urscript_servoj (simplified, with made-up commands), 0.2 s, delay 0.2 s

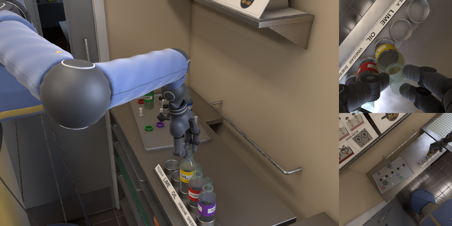R joints 105 78 -118 127 -67 -14 96, 587 -461 215, 23 5 -97, 74 64 20, 14, tips 0 -18 175, 15 19 177, -15 17 177. Torso joints 905. Base. Camera 197 -1327 919, 30 81 -50, 94 -35 0
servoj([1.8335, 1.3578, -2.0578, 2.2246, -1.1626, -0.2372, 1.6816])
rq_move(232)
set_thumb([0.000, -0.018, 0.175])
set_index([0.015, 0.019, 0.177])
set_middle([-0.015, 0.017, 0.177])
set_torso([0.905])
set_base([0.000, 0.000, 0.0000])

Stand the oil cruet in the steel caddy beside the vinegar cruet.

servoj([1.8196, 1.3562, -2.0607, 2.2178, -1.1486, -0.2467, 1.6733])
rq_move(254)
set_thumb([0.000, 0.003, 0.165])
set_index([0.015, 0.002, 0.170])
set_middle([-0.015, 0.000, 0.170])
